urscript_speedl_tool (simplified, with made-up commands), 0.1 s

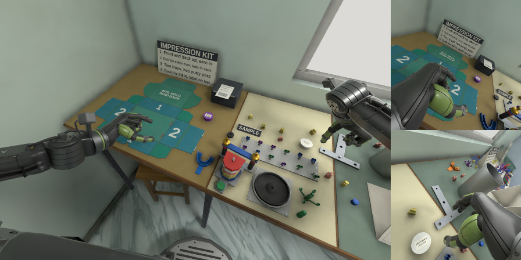R 482 475 348, 0 100 -1, 100 0 -4, 64, tips 14 7 124, 24 86 126, 6 86 126, -10 40 66, -21 39 60. L -147 421 351, 83 52 19, 23 -1 -97, 41, tips 15 -9 125, 15 -85 125, 6 -44 75, -10 -40 66, -22 -39 60. Base. Camera 559, 0 77 64, 100 0 0

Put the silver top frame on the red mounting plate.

right: speedl(in_tool([0.026, 0.090, 0.049, -0.02, 0.00, 0.68]), a=5)
right: rq_move(84)
right: set_thumb([0.000, 0.000, 0.000])
right: set_index([0.000, 0.000, 0.000])
right: set_middle([0.000, 0.000, 0.000])
right: set_ring([0.000, 0.000, 0.000])
right: set_little([0.000, 0.000, 0.000])
left: speedl(in_tool([0.000, 0.000, 0.000, 0.00, 0.00, 0.00]), a=5)
left: rq_move(147)
left: set_thumb([0.000, 0.000, 0.000])
left: set_index([0.000, 0.000, 0.000])
left: set_middle([0.000, 0.000, 0.000])
left: set_ring([0.000, 0.000, 0.000])
left: set_little([0.000, 0.000, 0.000])
set_base([0.000, 0.000, 0.00])
